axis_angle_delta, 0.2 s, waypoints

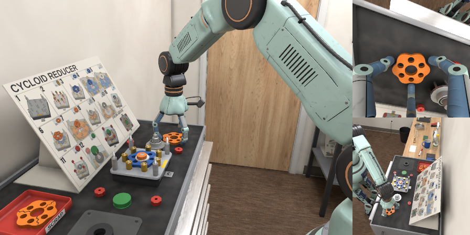R 432 -384 975, -1 0 -100, 21 98 0, 82, tips 0 -49 147, 43 25 147, -42 25 147. Base. Camera 222 431 1380, 22 -90 -37, -97 -24 0

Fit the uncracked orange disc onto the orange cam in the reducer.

position: 0.0 0.0 -0.1; rotation: -0.16 0.99 -0.01 0.2; gripper: 6.0; thumb: 0.0 1.2 0.0; index: -1.0 -0.6 0.0; middle: 1.0 -0.6 0.0
